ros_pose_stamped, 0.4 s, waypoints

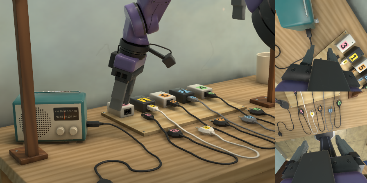R 359 9 292, 0 0 -100, 0 -100 0, 94. L 581 220 75, 21 16 -96, 62 -78 1, 45. Camera -326 769 393, 80 -53 -27, -55 -83 -1
right_pose: {position: {x: 0.3590, y: 0.0095, z: 0.2917}, orientation: {x: -1.000, y: 0.001, z: 0.000, w: 0.000}}
right_gripper: {position: 0.0940}
left_pose: {position: {x: 0.5812, y: 0.2204, z: 0.0749}, orientation: {x: -0.935, y: -0.327, z: -0.128, w: 0.041}}
left_gripper: {position: 0.0447}

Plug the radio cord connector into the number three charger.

right_pose: {position: {x: 0.3590, y: 0.0093, z: 0.2917}, orientation: {x: -1.000, y: 0.001, z: 0.000, w: 0.000}}
left_pose: {position: {x: 0.5781, y: 0.2782, z: 0.0762}, orientation: {x: -0.863, y: -0.476, z: -0.151, w: 0.082}}
left_gripper: {position: 0.0477}
